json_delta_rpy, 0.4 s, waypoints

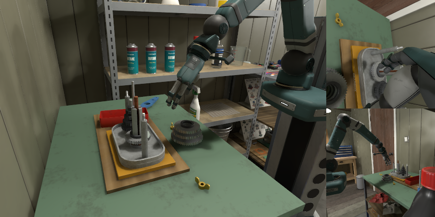R 588 169 965, 21 -33 -92, 64 75 -13, 87, tips 15 -4 124, 24 98 125, 6 98 125. Camera 716 764 1176, -11 -92 -38, -99 12 1

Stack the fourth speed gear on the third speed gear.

{"arm": {"position": {"x": 133.9, "y": 44.8, "z": 43.9}, "rotation": {"roll": -0.1, "pitch": -10.6, "yaw": 3.5}, "thumb": {"thumb_x": -0.6, "thumb_y": -0.5, "thumb_z": 0.0}, "index": {"index_x": -0.1, "index_y": -0.1, "index_z": 0.0}, "middle": {"middle_x": -0.1, "middle_y": -0.3, "middle_z": 0.0}}}
